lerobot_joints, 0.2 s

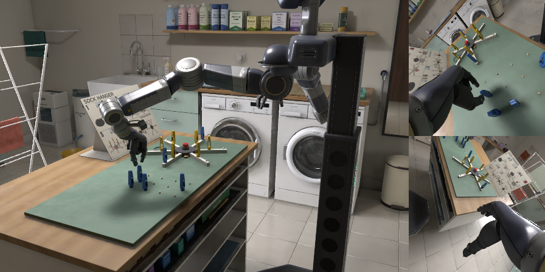R joints 107 43 -50 111 86 -116 -53, 270 -402 173, 0 0 -100, 71 71 0, 96, tips 15 -12 123, 21 106 124, 4 106 125, -13 107 122, -28 104 102. L joints 11 91 120 41 -90 -99 -140, 543 355 98, 0 0 -100, 0 100 0, 12, tips 15 -28 124, 15 -67 125, 6 -43 74, -10 -40 66, -22 -39 60. Torso joints 615. Base. Camera -252 1441 603, 42 -86 -30, -90 -43 -1
{"right_j1.pos": 106.6, "right_j2.pos": 43.1, "right_j3.pos": -49.9, "right_j4.pos": 111.1, "right_j5.pos": 85.9, "right_j6.pos": -115.6, "right_j7.pos": -53.1, "right_grip.pos": 100, "right_thumb_x.pos": 14.9, "right_thumb_y.pos": -12.0, "right_thumb_z.pos": 123.1, "right_index_x.pos": 21.1, "right_index_y.pos": 105.7, "right_index_z.pos": 124.2, "right_middle_x.pos": 4.0, "right_middle_y.pos": 106.3, "right_middle_z.pos": 125.3, "right_ring_x.pos": -12.5, "right_ring_y.pos": 106.7, "right_ring_z.pos": 121.6, "right_little_x.pos": -28.1, "right_little_y.pos": 104.4, "right_little_z.pos": 102.2, "left_j1.pos": 10.6, "left_j2.pos": 91.0, "left_j3.pos": 120.4, "left_j4.pos": 41.3, "left_j5.pos": -89.9, "left_j6.pos": -99.2, "left_j7.pos": -139.7, "left_grip.pos": 13, "left_thumb_x.pos": 15.3, "left_thumb_y.pos": -27.6, "left_thumb_z.pos": 124.1, "left_index_x.pos": 15.2, "left_index_y.pos": -66.6, "left_index_z.pos": 125.3, "left_middle_x.pos": 6.4, "left_middle_y.pos": -43.5, "left_middle_z.pos": 74.2, "left_ring_x.pos": -9.8, "left_ring_y.pos": -40.5, "left_ring_z.pos": 66.2, "left_little_x.pos": -21.5, "left_little_y.pos": -38.7, "left_little_z.pos": 59.7, "t1.pos": 614.7, "forward.pos": 0.0, "left.pos": 0.0, "turn_left.pos": 0.0}

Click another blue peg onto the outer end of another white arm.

{"right_j1.pos": 106.6, "right_j2.pos": 43.1, "right_j3.pos": -49.9, "right_j4.pos": 111.1, "right_j5.pos": 85.9, "right_j6.pos": -115.6, "right_j7.pos": -53.1, "right_grip.pos": 100, "right_thumb_x.pos": 14.9, "right_thumb_y.pos": -12.0, "right_thumb_z.pos": 123.1, "right_index_x.pos": 21.1, "right_index_y.pos": 105.6, "right_index_z.pos": 124.2, "right_middle_x.pos": 3.9, "right_middle_y.pos": 106.3, "right_middle_z.pos": 125.3, "right_ring_x.pos": -12.6, "right_ring_y.pos": 106.7, "right_ring_z.pos": 121.6, "right_little_x.pos": -28.2, "right_little_y.pos": 104.3, "right_little_z.pos": 102.2, "left_j1.pos": 10.9, "left_j2.pos": 89.2, "left_j3.pos": 120.5, "left_j4.pos": 40.4, "left_j5.pos": -89.1, "left_j6.pos": -98.0, "left_j7.pos": -139.9, "left_grip.pos": 13, "left_thumb_x.pos": 15.5, "left_thumb_y.pos": -27.7, "left_thumb_z.pos": 124.1, "left_index_x.pos": 15.5, "left_index_y.pos": -66.8, "left_index_z.pos": 125.3, "left_middle_x.pos": 6.3, "left_middle_y.pos": -43.6, "left_middle_z.pos": 74.5, "left_ring_x.pos": -9.8, "left_ring_y.pos": -40.5, "left_ring_z.pos": 66.3, "left_little_x.pos": -21.3, "left_little_y.pos": -38.7, "left_little_z.pos": 59.8, "t1.pos": 614.7, "forward.pos": 0.0, "left.pos": -0.2, "turn_left.pos": 0.0}
